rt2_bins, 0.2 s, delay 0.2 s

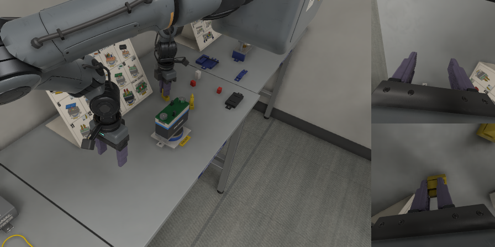R 394 -167 36, 0 0 -100, -92 38 0, 19. L 243 312 173, 0 0 -100, 100 0 0, 65. Base. Camera -190 706 858, 34 -64 -69, -84 -54 8

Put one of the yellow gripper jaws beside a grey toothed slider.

0 127 128 139 128 128 128 227 128 128 128 128 128 128 79 128 128 128
